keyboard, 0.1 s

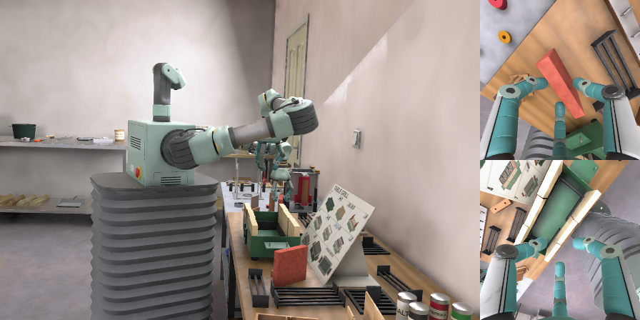R 106 207 1520, -1 100 0, -99 -1 -13, 47, tips 0 -32 147, 27 16 146, -27 15 146. L 205 414 1947, 0 100 0, 99 0 -13, 47, tips 0 32 147, 27 -15 146, -27 -16 146. Base. Camera 517, 1 12 99, 100 -4 0

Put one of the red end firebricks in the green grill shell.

-
